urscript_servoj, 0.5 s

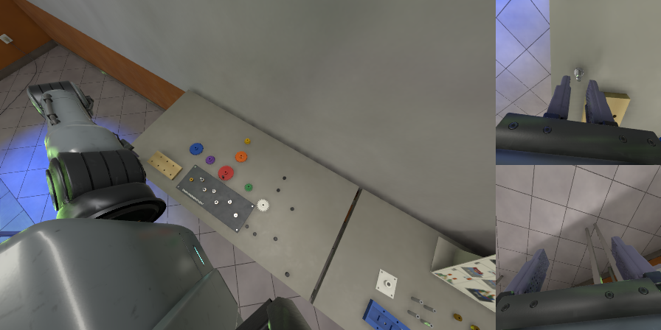R joints -37 91 -57 119 5 -28 88, 20 -440 95, 0 0 -100, 0 100 0, 94. L joints -44 79 -66 58 21 22 18, -110 733 71, 0 0 -100, 97 26 0, 26. Torso joints 621. Base. Head 54 69. Camera 193 45 928, 21 29 -93, 81 -59 0
servoj([-0.6453, 1.5802, -1.0025, 2.0764, 0.0876, -0.4967, 1.5345]) # right
rq_move(0) # right
servoj([-0.7602, 1.3714, -1.1481, 1.0146, 0.3725, 0.3787, 0.3210]) # left
rq_move(185) # left
set_torso([0.621])
set_base([0.000, 0.000, 0.0000])
set_head([0.9439, 1.2013])

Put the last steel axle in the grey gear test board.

servoj([-0.6450, 1.5793, -1.0022, 2.0766, 0.0870, -0.4973, 1.5343]) # right
servoj([-0.6663, 1.2682, -1.1426, 0.8866, 0.2799, 0.4244, 0.2537]) # left
set_base([0.000, 0.000, 0.0002])
set_head([0.9412, 1.2007])
